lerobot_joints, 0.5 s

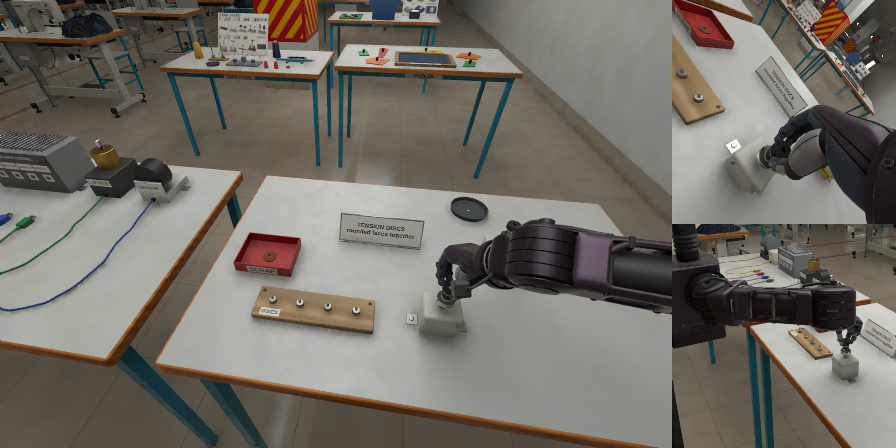R joints 106 60 -114 129 55 -58 66, 457 -161 117, -1 0 -100, 97 25 -1, 18, tips 13 24 104, 21 54 105, 5 56 106, -8 34 51, -18 33 46. Torso joints 629. Base. Camera 134 5 538, 74 7 -67, 9 -100 0
{"j1.pos": 105.6, "j2.pos": 60.3, "j3.pos": -114.4, "j4.pos": 129.0, "j5.pos": 55.0, "j6.pos": -57.9, "j7.pos": 66.5, "grip.pos": 23, "thumb_x.pos": 12.7, "thumb_y.pos": 23.9, "thumb_z.pos": 104.0, "index_x.pos": 20.6, "index_y.pos": 54.2, "index_z.pos": 104.8, "middle_x.pos": 4.5, "middle_y.pos": 55.7, "middle_z.pos": 105.7, "ring_x.pos": -8.0, "ring_y.pos": 34.2, "ring_z.pos": 51.2, "little_x.pos": -17.7, "little_y.pos": 32.8, "little_z.pos": 46.2, "t1.pos": 629.4, "forward.pos": 0.0, "left.pos": 0.0, "turn_left.pos": 0.0}

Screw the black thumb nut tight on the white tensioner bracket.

{"j1.pos": 119.3, "j2.pos": 30.4, "j3.pos": -132.6, "j4.pos": 122.5, "j5.pos": 72.6, "j6.pos": -82.3, "j7.pos": 141.3, "grip.pos": 4, "thumb_x.pos": 14.3, "thumb_y.pos": 39.4, "thumb_z.pos": 99.4, "index_x.pos": 18.9, "index_y.pos": 45.7, "index_z.pos": 102.0, "middle_x.pos": 4.5, "middle_y.pos": 45.5, "middle_z.pos": 101.9, "ring_x.pos": -8.0, "ring_y.pos": 34.2, "ring_z.pos": 48.5, "little_x.pos": -17.5, "little_y.pos": 33.3, "little_z.pos": 44.5, "t1.pos": 631.8, "forward.pos": -0.1, "left.pos": -0.1, "turn_left.pos": 0.0}
